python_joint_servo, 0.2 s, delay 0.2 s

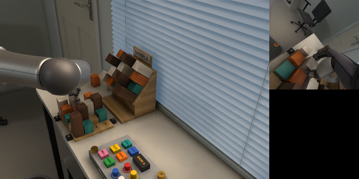R joints 108 65 51 130 -75 -36 -40, 341 -78 814, 0 0 -100, 4 100 0, 31, tips 12 16 104, 20 60 105, 5 60 105, -8 36 47. Torso joints 706. Base. Camera 49 -951 1390, 48 71 -51, 83 -56 0
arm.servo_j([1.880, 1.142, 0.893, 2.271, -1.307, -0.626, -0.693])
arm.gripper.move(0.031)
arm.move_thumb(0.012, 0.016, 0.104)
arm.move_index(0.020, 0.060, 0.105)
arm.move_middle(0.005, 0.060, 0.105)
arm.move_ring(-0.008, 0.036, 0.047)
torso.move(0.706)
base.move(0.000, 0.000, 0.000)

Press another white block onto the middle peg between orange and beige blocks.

arm.servo_j([1.870, 1.134, 0.886, 2.265, -1.315, -0.612, -0.695])
arm.gripper.move(0.016)
arm.move_thumb(0.013, 0.032, 0.101)
arm.move_index(0.019, 0.052, 0.104)
arm.move_middle(0.005, 0.051, 0.102)
